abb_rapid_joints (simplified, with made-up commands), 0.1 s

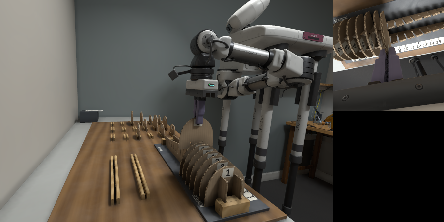R joints -96 101 79 103 77 98 -9, 591 334 184, 0 1 -100, 0 -100 -1, 3. Torso joints 614. Base. Camera 842 786 286, -31 -94 -16, -95 30 5
MoveAbsJ [-96.4,101.2,79.2,103.3,76.9,97.9,-8.8], v10, fine, tool0;
g_MoveTo 2.7;
Set_torso [614.1];
Set_base [0.0,0.0,0.0];

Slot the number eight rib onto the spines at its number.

MoveAbsJ [-96.6,100.1,80.7,104.1,78.3,96.6,-9.0], v80, fine, tool0;
g_MoveTo 0.0;
Set_base [0.0,-0.1,0.0];
